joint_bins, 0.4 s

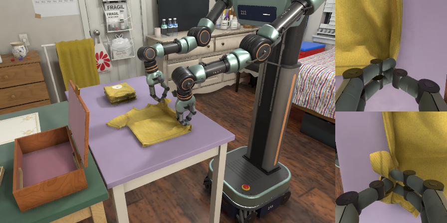R joints 40 -7 48 6 -100 7, 566 -126 73, -21 18 -96, 98 -1 -22, 0, tips 0 -5 141, 12 6 145, -12 7 145. L joints 42 -9 39 8 -93 8, 562 91 47, -22 -23 -95, -97 1 23, 0, tips 0 -3 140, 12 -1 144, -12 0 143. Torso joints 790. Base. Camera 1056 840 563, -42 -78 -46, -87 49 -3

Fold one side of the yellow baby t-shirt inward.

162 131 67 137 142 127 0 128 128 128 128 128 128 128 128 128 164 131 61 137 147 127 0 128 128 128 128 128 128 128 128 128 128 128 128 128
